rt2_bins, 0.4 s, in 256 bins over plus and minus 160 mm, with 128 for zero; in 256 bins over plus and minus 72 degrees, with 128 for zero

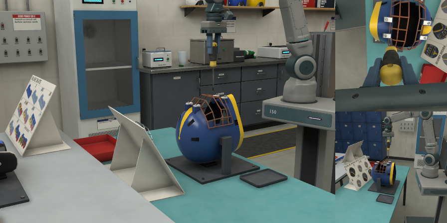R 460 -192 1230, 0 -2 -100, 100 -6 0, 31. Base. Camera 1719 821 1331, -68 -70 -22, -71 70 -1

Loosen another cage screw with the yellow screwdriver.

0 144 126 129 129 127 40 205 128 128 128
